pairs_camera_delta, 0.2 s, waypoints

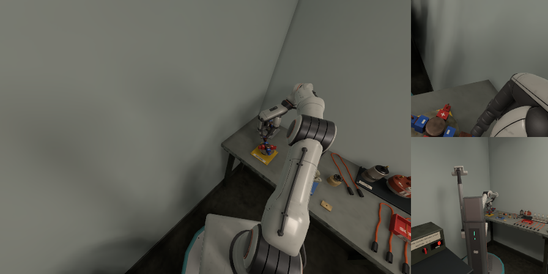R 358 -7 831, -1 86 52, -100 -6 7, 0, tips 22 51 176, 24 78 178, 9 64 89, -14 61 79, -31 60 72. Base. Camera 1484, 0 -68 -73

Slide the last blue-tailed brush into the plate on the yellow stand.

position x=+0 y=+5 z=+2 thumb thumb_x=+3 thumb_y=+18 thumb_z=-6 index index_x=+3 index_y=-18 index_z=-7 middle middle_x=+0 middle_y=+0 middle_z=+0 ring ring_x=+0 ring_y=+0 ring_z=+0 little little_x=+1 little_y=+0 little_z=+0
